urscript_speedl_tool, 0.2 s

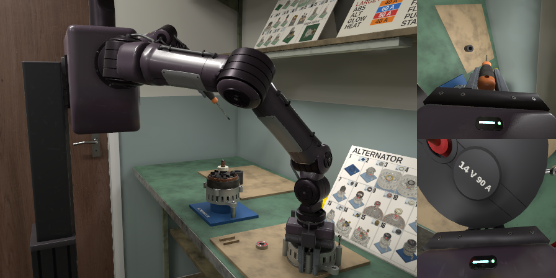R 250 468 813, 1 100 3, 93 0 -37, 22. L -2 56 1493, 59 77 26, 80 -60 -2, 32. Base. Camera 494, 0 17 99, 100 0 0

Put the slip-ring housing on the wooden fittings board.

speedl(in_tool([-0.011, -0.002, -0.003, -0.01, -0.08, 0.00]), a=5) # right
rq_move(186) # right
speedl(in_tool([-0.001, 0.001, 0.000, 0.00, 0.00, 0.00]), a=5) # left
rq_move(201) # left
set_base([0.000, 0.000, 0.00])
